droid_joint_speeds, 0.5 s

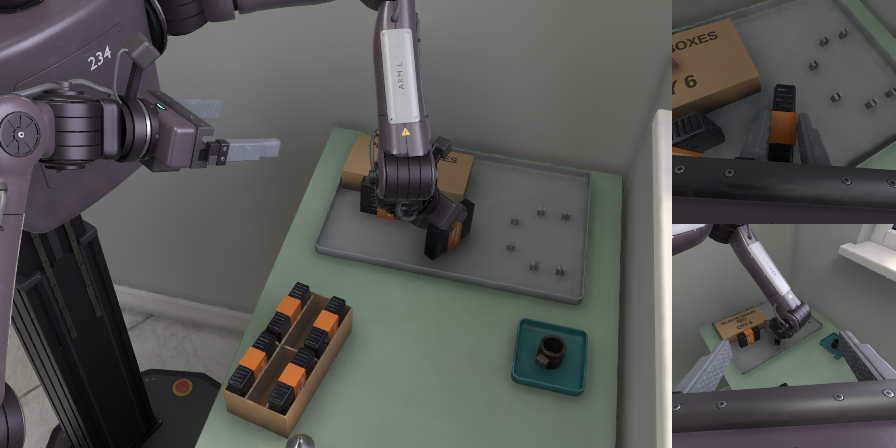R joints 61 26 -26 144 -84 -11 -72, 327 64 478, 29 86 -42, 96 -26 13, 110. L joints 96 45 -139 99 -78 -35 50, 436 452 92, 14 69 -71, 98 -21 0, 27. Torso joints 848. Base. Camera 832 -454 1052, -40 57 -72, 82 58 0

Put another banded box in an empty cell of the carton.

[0.01, 0.00, 0.00, 0.00, 0.00, 0.00, 0.01, 0.00, 0.21, 0.10, 0.00, 0.21, -0.14, 0.00, -0.01, 0.79, -0.002, 0.000, 0.000, 0.000]
